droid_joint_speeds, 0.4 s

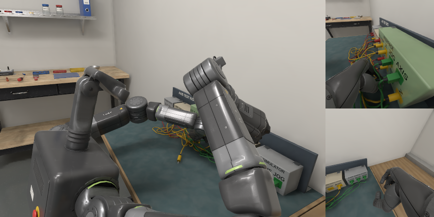R joints 163 63 -90 114 90 -111 107, 440 -313 272, 39 27 -88, 57 -82 0, 13, tips 17 27 106, 18 67 108, 6 44 75, -10 40 67, -21 39 60. L joints 119 -4 -98 63 60 -107 156, 676 1 42, 57 -5 -82, -10 -100 -1, 0, tips 11 -40 124, 16 -54 126, 6 -44 64, -10 -41 56, -22 -41 51. Torso joints 117. Base. Camera -39 -573 531, 57 74 -35, 79 -61 2

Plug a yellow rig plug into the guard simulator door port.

[0.00, 0.00, 0.00, 0.00, 0.00, 0.00, 0.00, 0.86, 0.000, 0.000, 0.000, 0.000, 0.000, 0.000, 0.000, 0.000, 0.000, 0.000, 0.000, 0.000, 0.000, 0.000, 0.000, 0.00, -0.03, 0.01, -0.07, -0.01, 0.02, -0.03, 1.00, 0.000, 0.000, 0.000, 0.000, 0.000, 0.000, 0.000, -0.002, -0.002, 0.001, -0.004, -0.002, 0.000, 0.000, 0.000, 0.000, 0.000, 0.000, 0.000]
